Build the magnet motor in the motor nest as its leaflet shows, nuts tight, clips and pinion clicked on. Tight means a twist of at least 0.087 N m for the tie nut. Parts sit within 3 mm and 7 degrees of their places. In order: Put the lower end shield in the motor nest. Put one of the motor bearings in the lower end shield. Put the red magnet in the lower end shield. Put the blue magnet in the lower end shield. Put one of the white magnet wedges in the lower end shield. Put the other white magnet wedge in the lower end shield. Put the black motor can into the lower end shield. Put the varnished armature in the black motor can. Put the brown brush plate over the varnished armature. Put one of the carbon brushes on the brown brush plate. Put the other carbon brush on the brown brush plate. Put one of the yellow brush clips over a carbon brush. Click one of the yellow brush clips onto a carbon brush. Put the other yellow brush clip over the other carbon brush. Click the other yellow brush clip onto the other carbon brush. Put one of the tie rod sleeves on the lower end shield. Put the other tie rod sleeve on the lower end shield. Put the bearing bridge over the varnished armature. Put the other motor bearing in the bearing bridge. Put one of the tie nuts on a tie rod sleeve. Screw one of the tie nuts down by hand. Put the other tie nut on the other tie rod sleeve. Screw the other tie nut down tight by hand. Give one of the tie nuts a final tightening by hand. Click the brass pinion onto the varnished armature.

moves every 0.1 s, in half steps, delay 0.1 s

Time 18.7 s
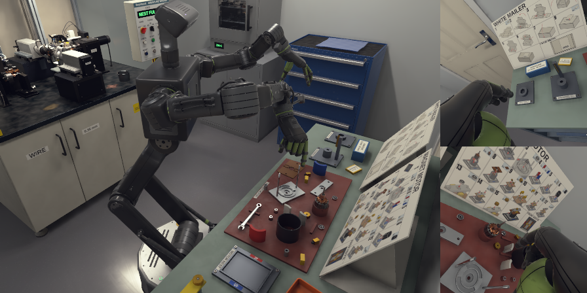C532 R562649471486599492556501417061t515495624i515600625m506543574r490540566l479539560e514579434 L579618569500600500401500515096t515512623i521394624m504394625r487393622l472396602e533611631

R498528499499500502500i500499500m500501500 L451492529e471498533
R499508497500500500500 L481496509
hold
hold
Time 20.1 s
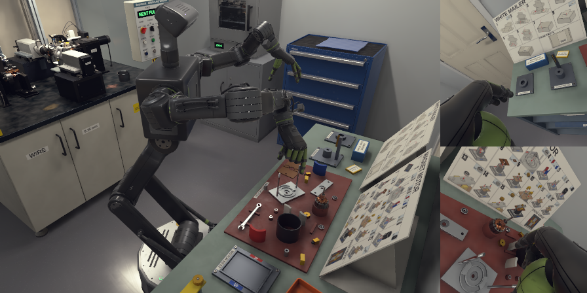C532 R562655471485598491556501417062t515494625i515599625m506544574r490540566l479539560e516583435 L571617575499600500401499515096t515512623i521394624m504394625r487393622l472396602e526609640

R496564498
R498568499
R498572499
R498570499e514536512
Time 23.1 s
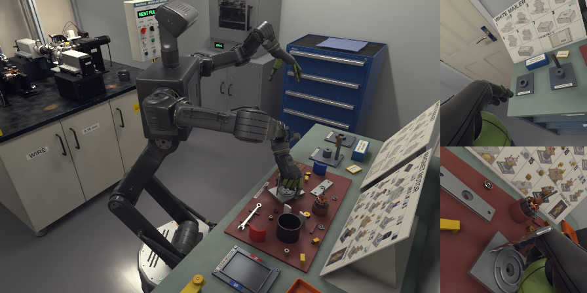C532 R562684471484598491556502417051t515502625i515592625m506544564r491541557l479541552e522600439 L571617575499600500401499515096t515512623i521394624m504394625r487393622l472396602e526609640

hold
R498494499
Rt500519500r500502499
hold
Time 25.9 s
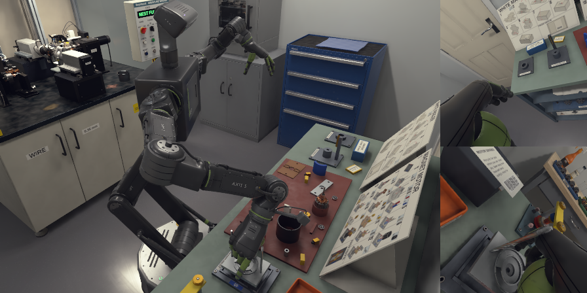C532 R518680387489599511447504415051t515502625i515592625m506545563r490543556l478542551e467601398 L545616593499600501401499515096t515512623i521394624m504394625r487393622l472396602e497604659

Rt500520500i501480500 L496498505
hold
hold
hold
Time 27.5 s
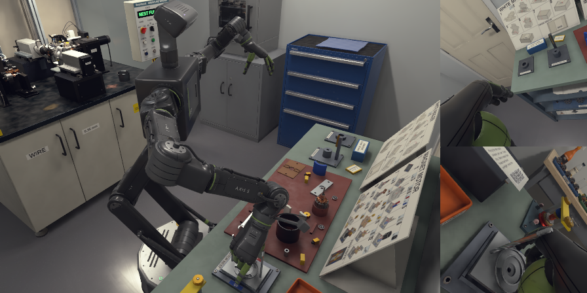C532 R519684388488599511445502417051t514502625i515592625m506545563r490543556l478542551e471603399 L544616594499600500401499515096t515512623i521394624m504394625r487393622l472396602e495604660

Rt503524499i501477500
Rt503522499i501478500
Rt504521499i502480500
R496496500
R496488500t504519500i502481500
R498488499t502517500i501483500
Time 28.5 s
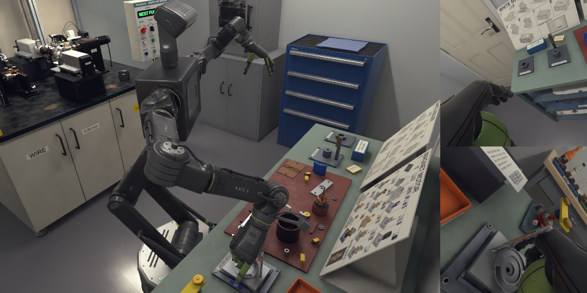C532 R519683387488599511445503417051t516502624i515592625m506545563r490543556l478542551e470603399 L545616593499600500401499515096t515512623i521394624m504394625r487393622l472396602e495604660

R498500504503496499500t500515500i501484500
R497506507505494498500t501518500i501481500
R498508506503494497500t501519500i501480500
R498510504t501518500i501481500
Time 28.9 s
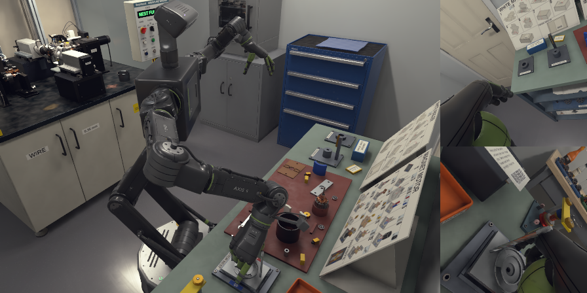C532 R519684388489599512447505416051t515503624i515592625m506545563r490543556l478542551e469603399 L545616593499600500401499515096t515512623i521394624m504394625r487393622l472396602e495604660

Rt500517500i501483501
Rt500516500
Rt500514500i502484501
Rt499514500i502483501
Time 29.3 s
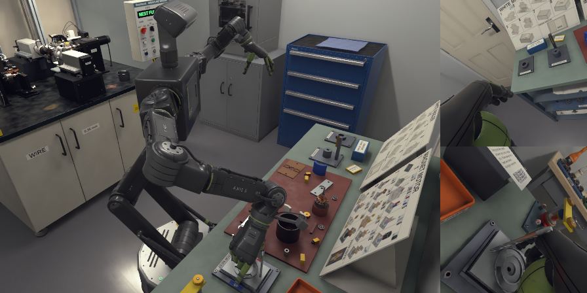C532 R519684388489599512448504415051t515503624i514593625m506545563r490543556l478542551e469603399 L544616594499600500401499515096t515512623i521394624m504394625r487393622l472396602e495604660

Rt499515500i502482501
R497496501
R497488501
R497488501
Rt500517500i501481500
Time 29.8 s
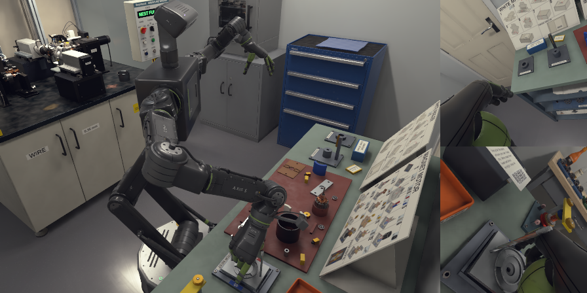C532 R519683388489599512448505415051t515503624i515592625m506545563r490543556l478542551e468603399 L545616593499600500401499515096t515512623i521394624m504394625r487393622l472396602e495604660

Rt500519500i501480500
Rt500520500i501479500
R499496502501502498500
R498500504498504495500t501520500
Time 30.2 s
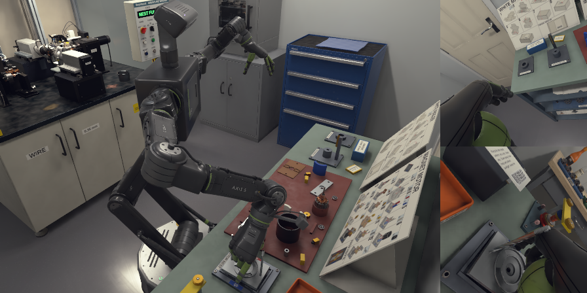C532 R519683388489599513448506415051t514503625i515592625m506545563r490543556l478542551e468603399 L544616593499600500401499515096t515512623i521394624m504394625r487393622l472396602e495604660

R498504504495506491500t501521500i501478500
R497508503497504492500t501522499
R497510503i501477499
Rt502524499i502475499
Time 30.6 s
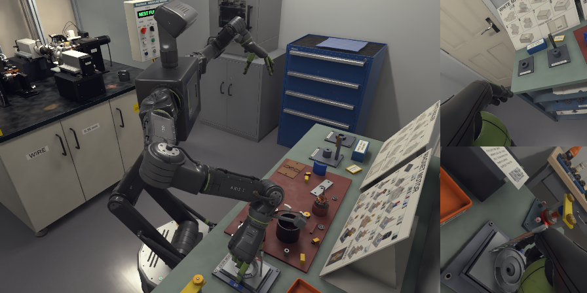C532 R519684388495599511445506417051t514503625i515592625m506545563r490543556l478542551e467603398 L544616594499600500401499515096t515512623i521394624m504394625r487393622l472396602e495604660

Ri502476500
Rt501521499i502478500
R497508501t501519499i502479500
R497506501503500499500t500518500i501481501
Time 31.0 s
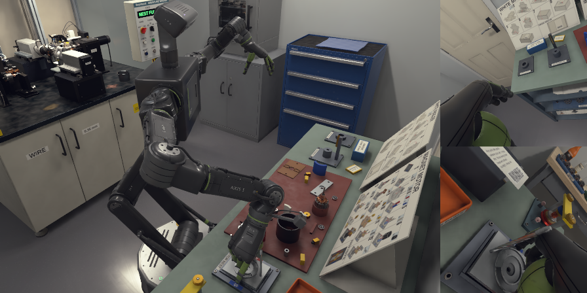C532 R519684388494599510445505416051t515503625i515593625m506545563r490543556l478542551e467603398 L544616594499600500401499515096t515512623i521394624m504394625r487393622l472396602e495604660

R496498500t500517500
R496490500t500516500i501483501
R497490501t501517500i501481500
R497492501t501522499i501477499
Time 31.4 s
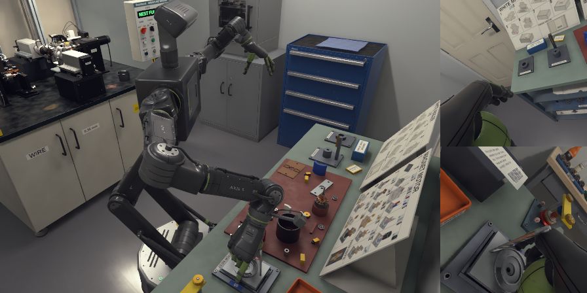C532 R519683388494599510445506416051t514503625i515592626m506545563r490543556l478542551e466603398 L545616593499600500401499515096t515512623i521394624m504394625r487393622l472396602e495604660

Rt501523499i501476499
hold
Rt501521500i502479500
R502498501503500503500i502480500
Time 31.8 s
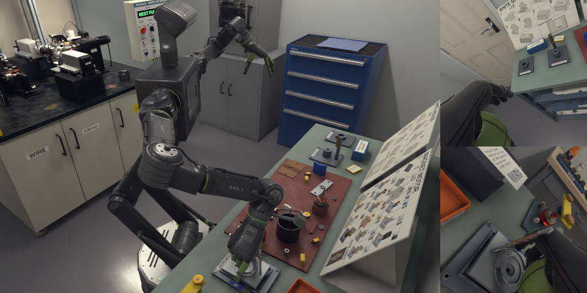C532 R519683388495599511445506416051t515502624i515592625m506545563r490543556l478542551e466603398 L544616593499600500401499515096t515512623i521394624m504394625r487393622l472396602e495604660

R504502502504500506500t501520500i501481500
R504506502i500480500
R500508500t501522499i501479499
R499506502i502478500
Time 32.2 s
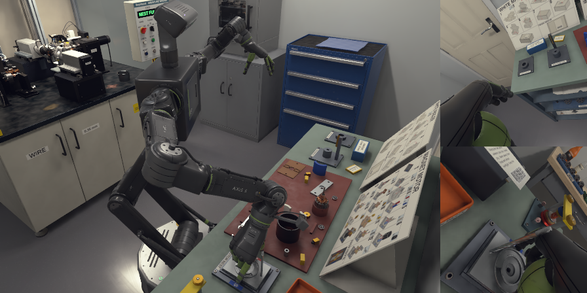C532 R519684388492599512445506417051t514502625i514592625m506545563r490543556l478542551e468603399 L544616594499600500401499515096t515512623i521394624m504394625r487393622l472396602e495604660

hold
R497506501t501519500i502480501
Rt501517500i501481501
R497504501t501516500i501482501
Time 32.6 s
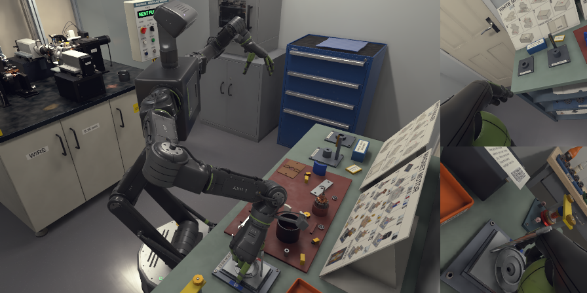C532 R519684388492599512445505417051t514503625i515593625m506545563r490543556l478542551e469603399 L544616594499600500401499515096t515512623i521394624m504394625r487393622l472396602e495604660

R497494501t501517500i502481500
R497486501t501519500i502479500
R497488501t501520500i502477500
Ri501479500
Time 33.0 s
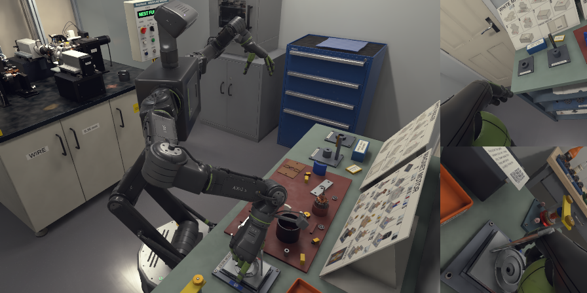C532 R519683388492599512445506416051t515503625i515592625m506545563r490543556l478542551e468603399 L545616593499600500401499515096t515512623i521394624m504394625r487393622l472396602e495604660

hold
R499494502t501523499i500478499
Rt501524499i500476499
R498500499498502499500i501476499
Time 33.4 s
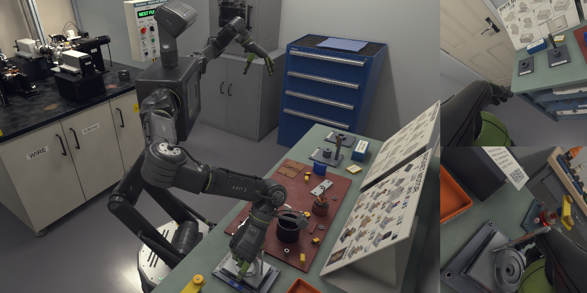C532 R519683389492599513445506417051t515502625i515592625m506545563r490543556l478542551e468603398 L545616593499600500401499515096t515512623i521394624m504394625r487393622l472396602e495604660

R498504499497502497500i502477500
R497506501t502523499i502478500
R497506501
R497506501
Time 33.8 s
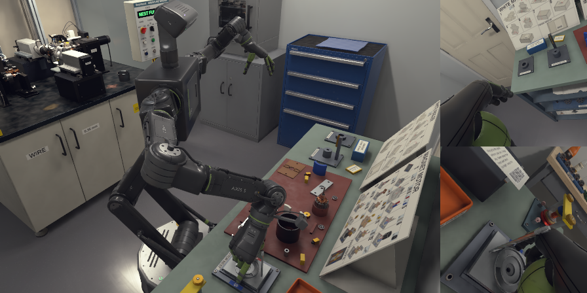C532 R519684388493599511445506417051t515503625i515592625m506545563r490543556l478542551e468604398 L544616594499600500401499515096t515512623i521394624m504394625r487393622l472396602e495604660

hold
Rt501521499i501478500
hold
R497502501
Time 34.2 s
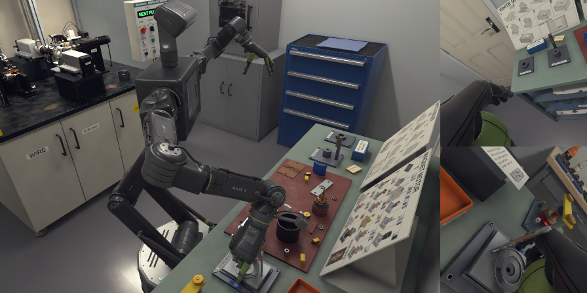C532 R519684388493599511445505417051t515503625i515592625m506545563r490543556l478542551e468604399 L544616594499600500401499515096t515512623i521394624m504394625r487393622l472396602e495604660

R497494501t501520500i501480500
R497486501
R497486501t501519500
Rt501520500
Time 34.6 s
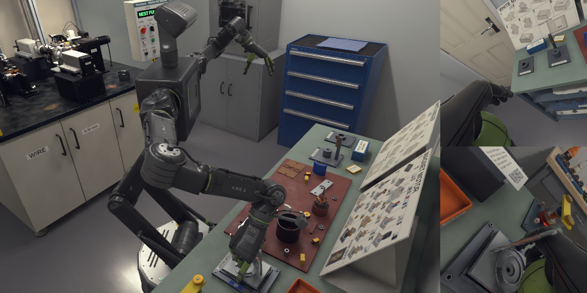C532 R519683388493599511445506417051t515502625i514592625m506545563r490543556l478542551e467604398 L545616593499600500401499515096t515512623i521394624m504394625r487393622l472396602e495604660

hold
Rt501521499i502479500
hold
R497500503499500497500
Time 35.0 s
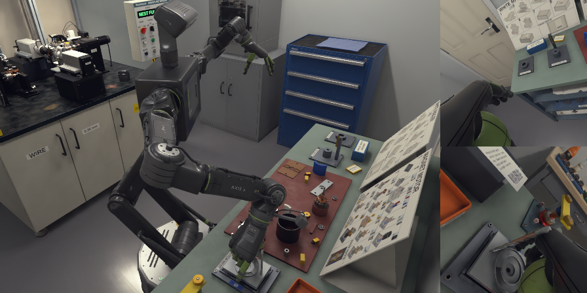C532 R519683388493599512445506417051t515502625i515592625m506545563r490543556l478542551e467603398 L545616593499600500401499515096t515512623i521394624m504394625r487393622l472396602e495604660

R496506505497498497500
R497508503
R497508501t501519500i501481500
Rt501518500i501482500
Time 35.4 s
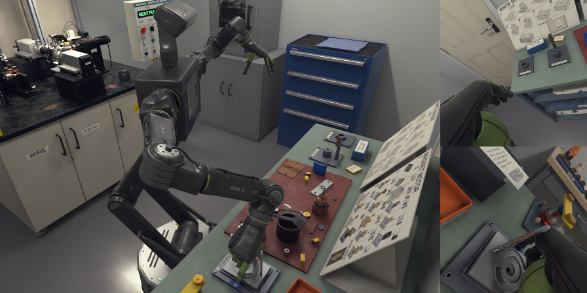C532 R519684388495599510445505416051t515503624i515592625m506545563r490543556l478542551e467604398 L544616594499600500401499515096t515512623i521394624m504394625r487393622l472396602e495604660

hold
Rt501517500i501483500
R497504501t501516500
R497502501t501515500i501485501
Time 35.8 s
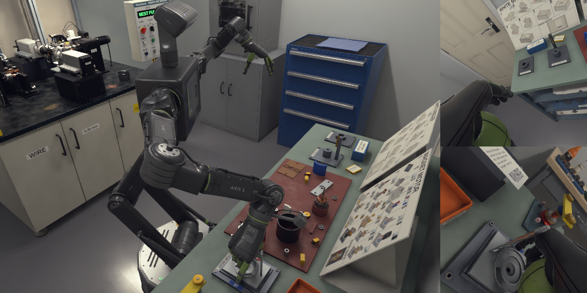C532 R519684388494599509445505416051t515502624i515592625m506545563r490543556l478542551e467604398 L544616594499600500401499515096t515512623i521394624m504394625r487393622l472396602e495604660

R497494501t501514500i501486501
R497486501t500513500i501487501
R497486501
R497490501501500498500t500514500i501484500
